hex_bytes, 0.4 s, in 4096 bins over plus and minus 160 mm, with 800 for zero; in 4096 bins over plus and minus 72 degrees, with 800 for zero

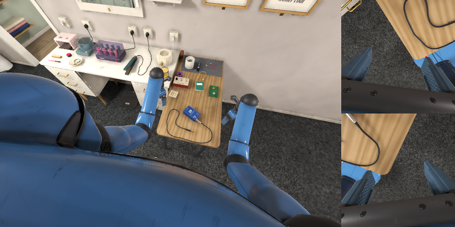R 390 735 360, 0 100 3, 93 -1 38, 94. L -73 702 504, 0 100 0, 55 0 -83, 94. Base. Camera 1656, 0 87 49, 100 0 0

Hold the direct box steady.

800800800800800800000800800800800800800000ABE9D1800
